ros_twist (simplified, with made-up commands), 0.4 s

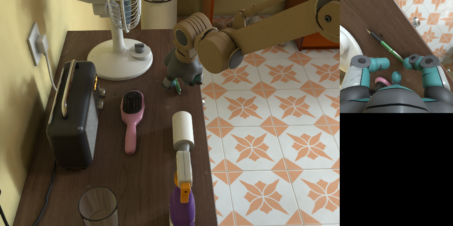R 768 -107 845, 31 -13 -94, -82 46 -33, 32, tips 0 -26 109, 23 13 110, -23 13 110. Camera 187 542 1577, 49 -51 -71, -73 -69 0

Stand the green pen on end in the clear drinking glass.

twist: {linear: {x: 0.010, y: -0.004, z: -0.032}, angular: {x: 0.00, y: 0.00, z: 0.00}}
gripper: {position: 0.032}
thumb: {thumb_x: 0.000, thumb_y: 0.000, thumb_z: 0.000}
index: {index_x: 0.000, index_y: 0.000, index_z: 0.000}
middle: {middle_x: 0.000, middle_y: 0.000, middle_z: 0.000}
